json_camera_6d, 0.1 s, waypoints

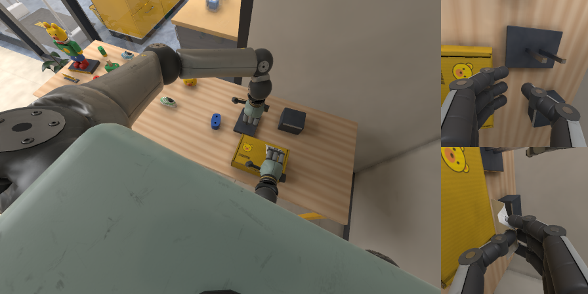R 223 26 714, 34 -61 71, 14 -71 -69, 0, tips 0 -6 144, 23 1 144, 0 7 147, -23 3 145. L 146 -137 786, 7 25 97, 37 -91 21, 18, tips 0 19 145, 23 -17 147, 0 -17 146, -23 -17 146. Base. Camera 849, 0 -43 -91
{"right": {"position": [0.223, 0.026, 0.714], "rotation": [-0.928, -0.337, 0.159, 0.142, -0.714, -0.685], "gripper": 0.000, "thumb": [0.000, -0.006, 0.144], "index": [0.023, 0.001, 0.144], "middle": [0.000, 0.007, 0.147], "ring": [-0.023, 0.003, 0.145]}, "left": {"position": [0.146, -0.137, 0.786], "rotation": [-0.928, -0.338, 0.158, 0.366, -0.907, 0.209], "gripper": 0.018, "thumb": [0.000, 0.019, 0.145], "index": [0.023, -0.017, 0.147], "middle": [0.000, -0.017, 0.146], "ring": [-0.023, -0.017, 0.146]}, "base": [0.000, 0.000, 0.000]}

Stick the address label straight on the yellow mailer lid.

{"right": {"position": [0.223, 0.025, 0.716], "rotation": [-0.928, -0.337, 0.159, 0.142, -0.713, -0.687], "gripper": 0.000, "thumb": [0.000, 0.001, 0.140], "index": [0.023, 0.001, 0.145], "middle": [0.000, -0.003, 0.143], "ring": [-0.023, 0.003, 0.145]}, "left": {"position": [0.147, -0.137, 0.787], "rotation": [-0.927, -0.338, 0.161, 0.367, -0.907, 0.208], "gripper": 0.019, "thumb": [0.000, 0.019, 0.145], "index": [0.023, -0.017, 0.147], "middle": [0.000, -0.018, 0.146], "ring": [-0.023, -0.018, 0.146]}, "base": [-0.001, -0.001, -0.001]}
